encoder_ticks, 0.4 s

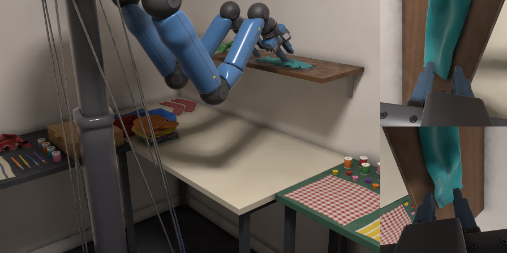R joints -21 26 115 -4 -99 -86, 618 -25 436, 65 17 -74, 72 19 67, 30. L joints -21 22 123 -24 -107 -70, 581 117 435, 65 16 -74, -72 -19 -67, 30. Torso joints 782. Base. Camera -301 -1428 766, 32 88 -34, 93 -36 -5
1808,2347,3355,2001,920,1070,30,1812,2294,3452,1780,830,1257,30,782,0,0,2048

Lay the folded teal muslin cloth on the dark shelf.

1806,2436,3232,2001,913,1073,30,1862,2363,3363,1824,818,1235,30,782,0,0,2048
